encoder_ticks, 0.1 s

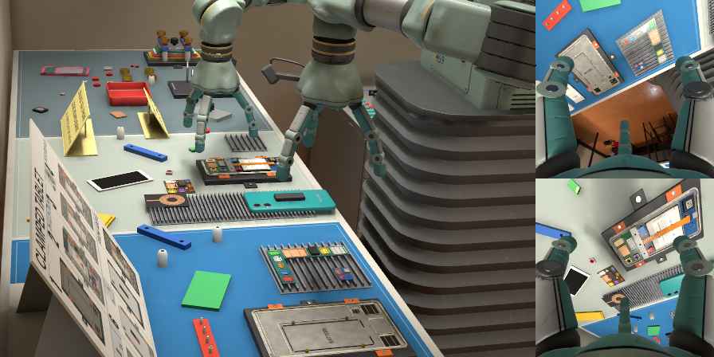R joints 84 43 -90 105 -129 106 88, 486 -209 90, 0 0 -100, -52 86 0, 142, tips 0 -79 147, 69 40 147, -68 39 147. L joints 113 55 -102 121 -110 109 -61, 409 262 221, 0 0 -100, 0 -100 0, 142, tips 0 82 147, 71 -41 147, -71 -41 147. Torso joints 365. Base. Camera 786 1410 696, -23 -89 -39, -97 22 6
3009,2535,1028,3247,586,3256,3048,142,0,-79,147,69,40,147,-68,39,147,3332,2675,889,3422,792,3285,1358,142,0,82,147,71,-41,147,-71,-41,147,365,0,0,2048

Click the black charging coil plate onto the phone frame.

3009,2522,1028,3235,585,3256,3049,121,0,-68,146,59,34,147,-58,33,146,3332,2675,889,3422,792,3285,1358,142,0,82,147,71,-41,147,-71,-41,147,365,0,0,2048
